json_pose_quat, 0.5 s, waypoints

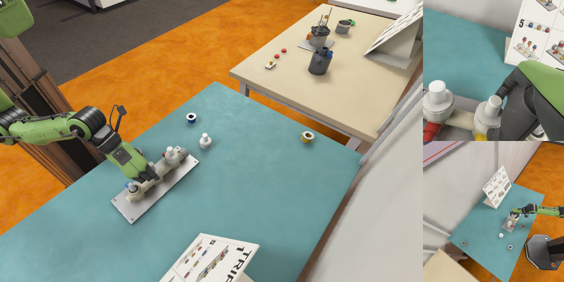R 567 -253 66, 19 24 -95, 78 -63 0, 19, tips 5 24 123, 15 72 125, 6 45 69, -11 42 62. Base. Camera 836 -562 641, -16 61 -77, 98 20 -4
{"arm": {"position": [0.567, -0.253, 0.066], "rotation": [0.065, -0.892, -0.425, -0.140], "gripper": 0.019, "thumb": [0.005, 0.024, 0.123], "index": [0.015, 0.072, 0.125], "middle": [0.006, 0.045, 0.069], "ring": [-0.011, 0.042, 0.062]}, "base": [0.000, 0.000, 0.000]}

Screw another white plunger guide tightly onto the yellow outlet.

{"arm": {"position": [0.567, -0.251, 0.069], "rotation": [0.066, -0.895, -0.417, -0.141], "gripper": 0.029, "thumb": [0.016, 0.016, 0.124], "index": [0.015, 0.077, 0.126]}}
